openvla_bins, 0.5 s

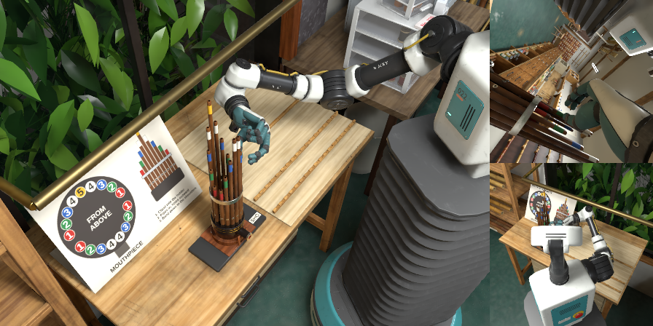R 3 -17 1128, -29 73 -62, 96 21 -19, 13, tips 15 33 125, 24 61 126, 6 61 125, -10 40 66, -22 39 59. Base. Camera 1136, 0 -65 -76

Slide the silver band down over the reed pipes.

125 132 125 128 127 129 34 128 128 128 128 128 128 128 128 128 128 128 128 128 128 128 128 128 128
